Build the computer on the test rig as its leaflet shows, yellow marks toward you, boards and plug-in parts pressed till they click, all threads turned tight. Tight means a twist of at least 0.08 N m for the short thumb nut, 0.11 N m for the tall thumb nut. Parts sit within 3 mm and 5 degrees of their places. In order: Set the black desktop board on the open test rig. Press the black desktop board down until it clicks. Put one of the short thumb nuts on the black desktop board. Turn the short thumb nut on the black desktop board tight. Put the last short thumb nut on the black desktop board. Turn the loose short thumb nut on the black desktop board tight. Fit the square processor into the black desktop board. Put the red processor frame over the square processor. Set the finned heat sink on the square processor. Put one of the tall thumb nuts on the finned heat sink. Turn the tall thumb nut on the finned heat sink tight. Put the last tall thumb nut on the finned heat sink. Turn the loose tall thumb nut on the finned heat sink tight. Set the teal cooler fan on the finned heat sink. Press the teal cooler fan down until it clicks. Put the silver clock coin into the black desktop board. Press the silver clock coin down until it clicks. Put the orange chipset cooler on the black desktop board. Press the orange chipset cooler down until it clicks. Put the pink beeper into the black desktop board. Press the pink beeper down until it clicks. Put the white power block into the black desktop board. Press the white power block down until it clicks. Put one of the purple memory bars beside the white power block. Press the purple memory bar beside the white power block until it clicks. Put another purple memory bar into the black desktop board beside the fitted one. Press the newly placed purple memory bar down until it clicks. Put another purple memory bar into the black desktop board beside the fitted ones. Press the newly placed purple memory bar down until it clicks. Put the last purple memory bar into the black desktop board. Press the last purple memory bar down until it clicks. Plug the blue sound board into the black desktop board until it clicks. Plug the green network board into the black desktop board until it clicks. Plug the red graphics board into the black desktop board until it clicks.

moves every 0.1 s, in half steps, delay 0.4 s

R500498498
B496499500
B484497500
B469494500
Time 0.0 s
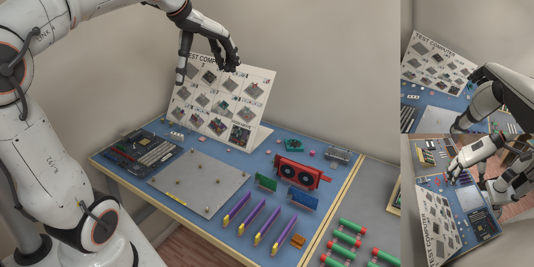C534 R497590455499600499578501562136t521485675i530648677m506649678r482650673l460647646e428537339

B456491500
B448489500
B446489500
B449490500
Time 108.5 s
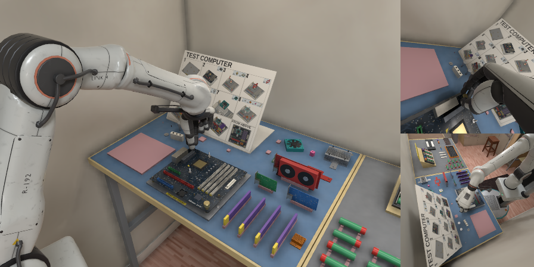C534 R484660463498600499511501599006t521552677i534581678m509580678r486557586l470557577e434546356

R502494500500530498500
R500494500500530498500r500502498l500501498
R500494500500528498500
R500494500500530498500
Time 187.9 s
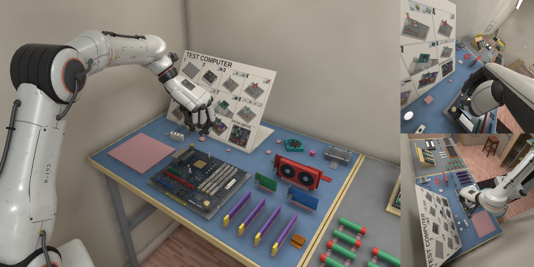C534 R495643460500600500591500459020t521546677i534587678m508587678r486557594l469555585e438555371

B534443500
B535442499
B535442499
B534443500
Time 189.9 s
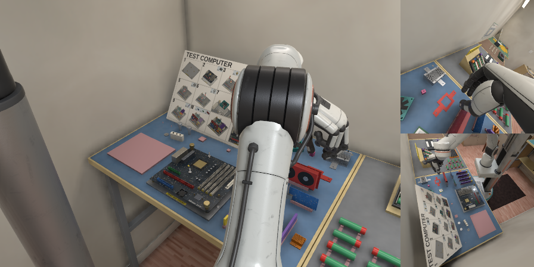C534 R582643427500600500591500459020t521546677i534587678m508587678r486557594l469555585e522555339

Rt500451500i494547500m499474447
Rt500452496i489543494m501490445
Ri492526494m501499466
Ri494511497m501499486
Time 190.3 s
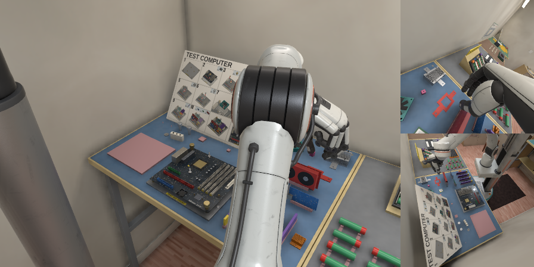C534 R582643427500600500591500459029t521539678i534597681m508581673r486557594l469555585e522555339

Rm501499492
hold
R498494498t500509501i500496501
R498482498t500514501i500492501
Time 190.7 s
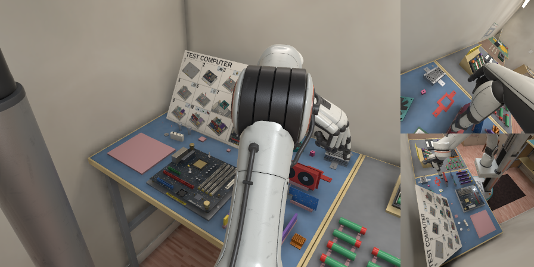C534 R582643427500600500591500459097t521486676i523648676m508562612r486557594l469555585e522555339

R496472501500498500500t500515501i500488501
R490472508500494500500t500512500i500493499
R481482514500488500500t500512500i500495498
R473498523500482500500t500513500i500494499
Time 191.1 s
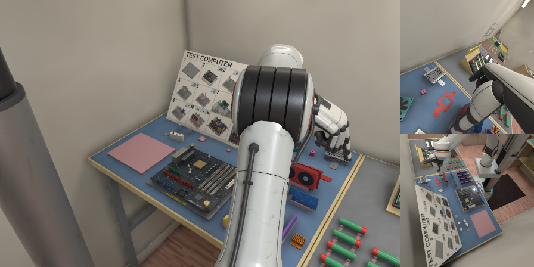C534 R582642427500600500591500459090t521491676i521643678m509562605r486557594l469555585e522555339

R468512526500478500500t500512500i500489500
R470520526502478500500t501510499i500488500
R472518525502478500500t500509495i500488500
R475518521502478500500t500509489i500488493
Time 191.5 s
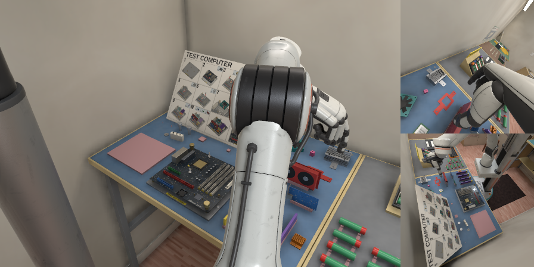C534 R579638430500600500594500465067t521508677i521631678m509562605r486557594l469555585e520554338

R475518521502478500500t500509484i500488487
R477520520502476500500t500504491i502489480
R477522520502476500500t501504490i500497491
R478522518502478500500t502503493i501498495
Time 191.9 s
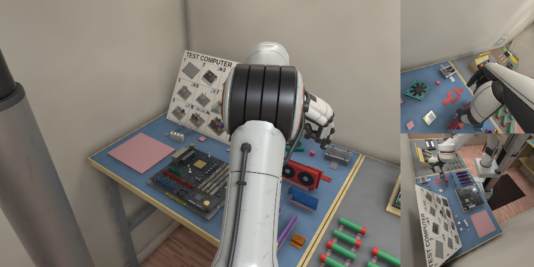C534 R572642436500600499598500482045t522522673i521615678m509562605r486557594l469555585e518554339

R478526516502478500500t501503495i500499497
R480530516502476500500t502500499i501498496
R482534515502478500500t501500499
R488536510502480500500t500500499
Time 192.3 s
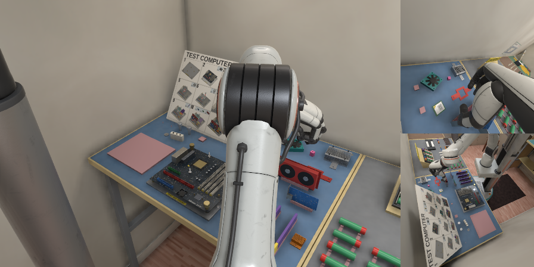C534 R567647441500600500600500499031t523530658i522603660m509562605r486557594l469555585e516554339

R490536506502484500500
R496528501502490500500t499500500
R498518500502494500500
hold
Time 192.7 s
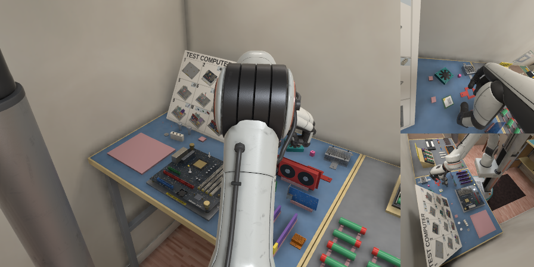C534 R563655445500600500599501516028t524532655i523601656m509562605r486557594l469555585e516554339

R501500496
hold
hold
hold
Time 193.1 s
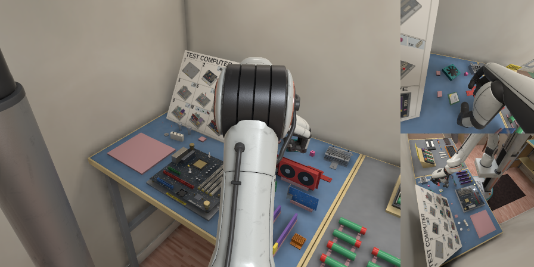C534 R562661446499600500597501524028t523532654i523601656m509562605r486557594l469555585e516554339

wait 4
R496512507
R492530517
R491544521498500498500
R492546519
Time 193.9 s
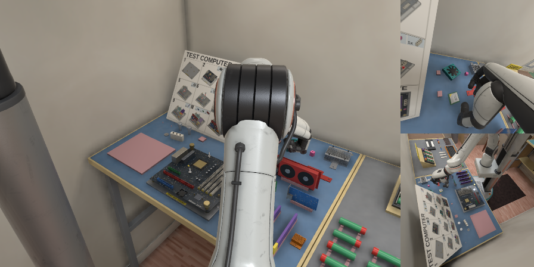C534 R562661446499600500597501523028t523532654i523601656m509562605r486557594l469555585e516554339

R494540511
R498526502502498500500
R501512496
hold
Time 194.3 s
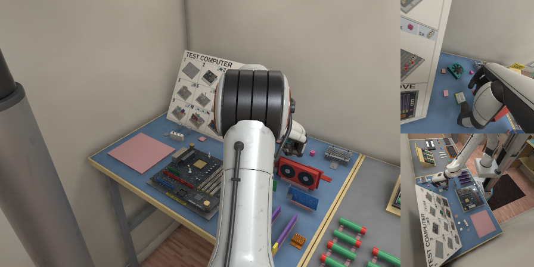C534 R561670450500600499597500523028t523532654i523601656m509562605r486557594l469555585e516560346

hold
Rt501507500i500495500
hold
hold
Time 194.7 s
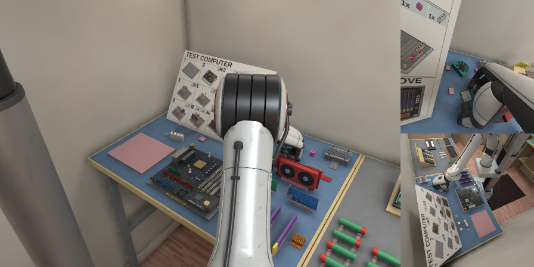C534 R560673451500600500597500524028t523532654i523601656m509562605r486557594l469555585e516561347

Rt500499500i500500501
Rt500502499i501497499m500500499r500500498l501500499
Rt500506498i501493498m500499495r500500496l501501496
R498500498i501494498r500500496
Rt500507499i501493498m500500495r500500496l501501496
Ri501492498m500500495r500500496l501501497
Rt501508498r500500496l500501497
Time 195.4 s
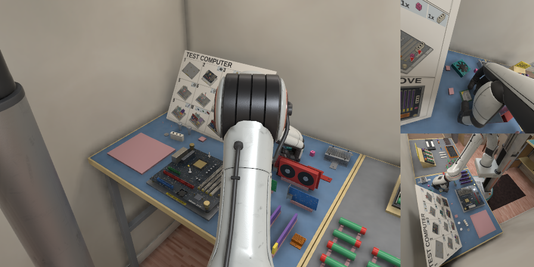C534 R560673451500600500597500524022t524536654i524598656m509562605r486557593l470555584e516561347

Rt501509498i502491497m500500496r500501496l500501497
Ri502490497m500500496r500501496l500501497
hold
Rm500501496r499501496l500501497
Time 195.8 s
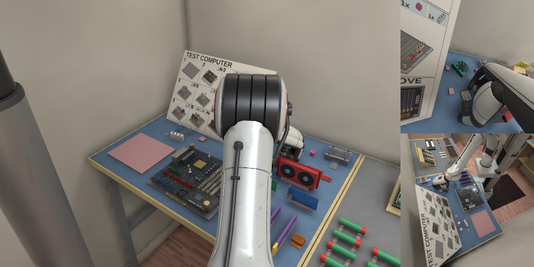C534 R560673451500600500597500524022t524536654i524598656m509561597r486557587l470557579e516561347

hold
R498496498
R498490498m500502498r500502499l500501499
R498482498t501508498i501492497r500502499
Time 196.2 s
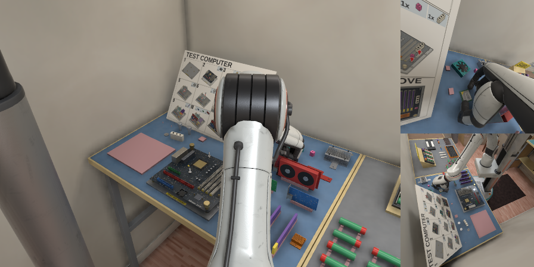C534 R560673451500600500597500524022t524536655i524597657m509561593r486558583l470558575e516561347

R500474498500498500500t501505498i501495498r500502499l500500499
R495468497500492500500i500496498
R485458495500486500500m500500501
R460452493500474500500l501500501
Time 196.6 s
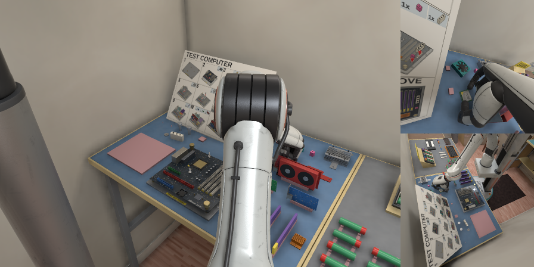C534 R560672451500600500597500524023t524536655i524597657m509563589r486559580l469560573e516560346

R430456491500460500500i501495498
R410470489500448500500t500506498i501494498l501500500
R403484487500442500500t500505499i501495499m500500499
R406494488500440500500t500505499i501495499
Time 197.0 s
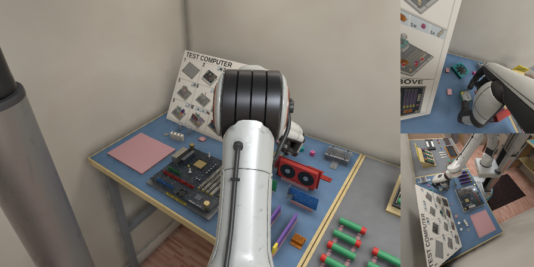C534 R558665450500600500595500532023t524536655i524598657m509564589r486561580l468559572e514555341

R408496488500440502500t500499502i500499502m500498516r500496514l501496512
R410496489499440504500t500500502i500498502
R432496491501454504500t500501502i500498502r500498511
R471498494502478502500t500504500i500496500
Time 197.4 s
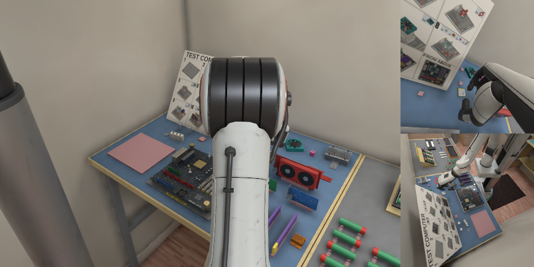C534 R538660448501600500575499567013t525543653i525590654m509564589r486561580l469559572e510547329

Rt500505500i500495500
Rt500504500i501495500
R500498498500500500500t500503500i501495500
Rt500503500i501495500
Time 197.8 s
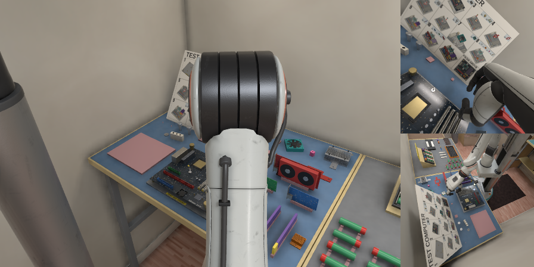C534 R522659446501600500545500589009t525544655i525588657m509562605r486557594l470555584e508544324

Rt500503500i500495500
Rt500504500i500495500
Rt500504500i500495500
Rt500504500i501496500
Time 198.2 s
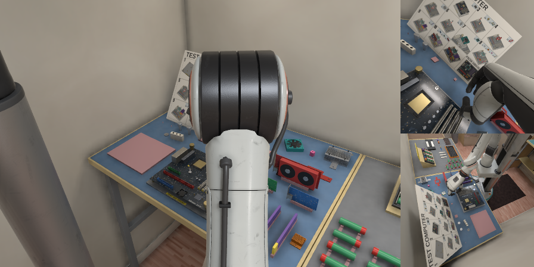C534 R522659446502600500544500590001t525549655i526582657m509562605r486557594l470555584e508544324

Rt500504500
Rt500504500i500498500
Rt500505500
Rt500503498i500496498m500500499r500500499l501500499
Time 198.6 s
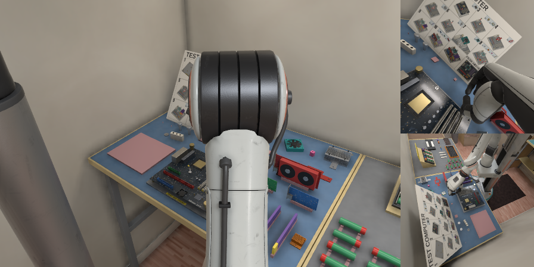C534 R522659446501600500544500590000t525553655i526576657m509562605r486557594l470555584e508544324

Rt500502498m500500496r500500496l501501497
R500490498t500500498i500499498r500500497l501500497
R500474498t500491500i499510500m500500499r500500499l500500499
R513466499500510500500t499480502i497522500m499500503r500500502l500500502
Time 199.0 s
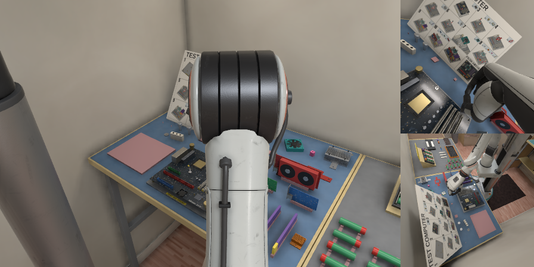C534 R522659446501600500544500590000t524557655i526575658m509562605r486557594l470555584e508544324

R535472499498526498500t499477502i497525500r500500503
R555488502497540497500t499484501l500500502
R565504504497550495500m500500501
R567516502497556495500t500498498
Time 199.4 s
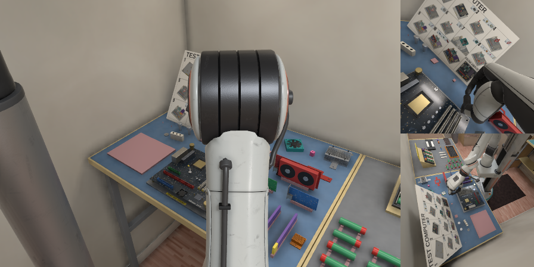C534 R523655446501600500547500588004t524548655i525585657m509562603r486557592l470556582e508544322

R565520504495558495500
R563522503495554495500t500500499
R561522503495548497500
R553518501497538497500
